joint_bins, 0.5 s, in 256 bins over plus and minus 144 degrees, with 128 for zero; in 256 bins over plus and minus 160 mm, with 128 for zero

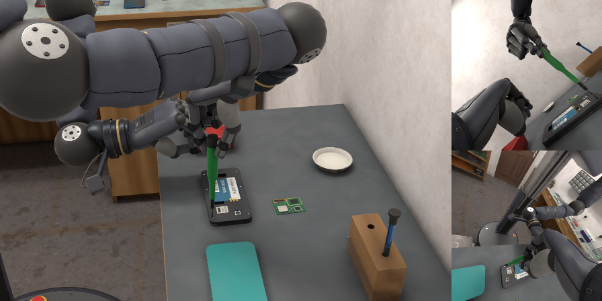R joints 51 32 -65 78 94 -102 -112, 438 -161 1021, -4 2 -100, -90 42 4, 2, tips 16 34 124, 16 58 125, 6 45 63, -10 43 56, -22 42 51. L joints 12 -3 -82 62 -85 -90 105, 428 -49 955, 84 25 -49, -51 3 -86, 0, tips 21 -44 80, 18 -48 125, 6 -43 74, -10 -40 67, -22 -39 60. Torso joints 923. Base. Camera 509 -868 1489, -6 83 -56, 100 7 -1

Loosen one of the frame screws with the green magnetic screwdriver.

128 128 128 129 128 128 129 0 128 128 128 128 128 128 128 128 128 128 128 128 128 128 128 128 128 128 128 128 128 128 0 128 128 128 128 128 128 128 128 128 128 128 128 128 128 128 128 128 128 128
